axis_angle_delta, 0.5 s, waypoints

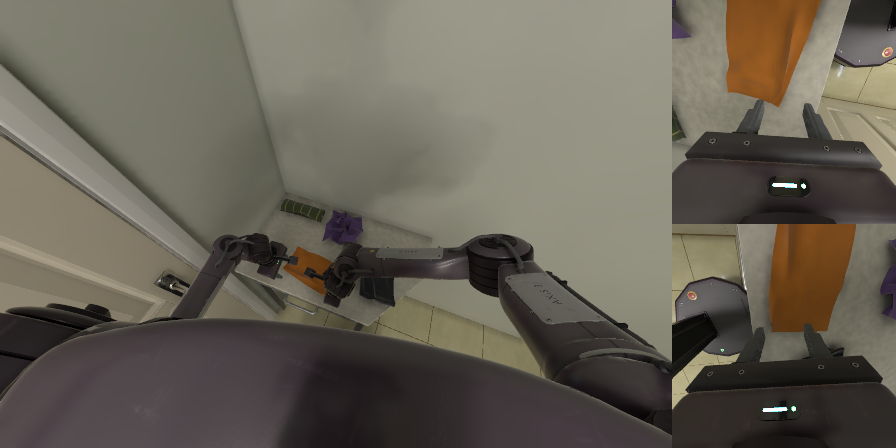R 344 52 869, 17 10 -98, 98 -16 16, 56. L 395 249 869, 14 -10 -99, -98 16 -15, 56. Base. Head 9 57. Camera 124 12 1637, 53 8 -84, 15 -99 0

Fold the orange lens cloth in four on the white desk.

right position: 7.1 0.8 -0.2; rotation: -0.02 0.28 0.96 32.8; gripper: 6.4
left position: -0.7 -3.3 -0.2; rotation: -0.05 0.26 0.96 34.1; gripper: 6.4
base: 0.0 0.0 0.0
